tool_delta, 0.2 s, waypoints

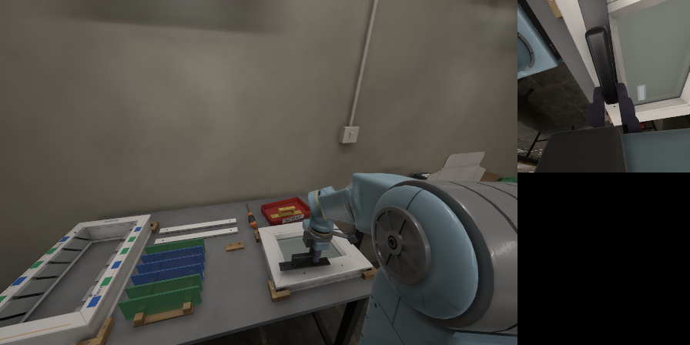R 176 453 388, 0 100 1, -14 -1 99, 17. Camera 557, 0 40 92, 100 0 0

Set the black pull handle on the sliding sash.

R454512501500500495483
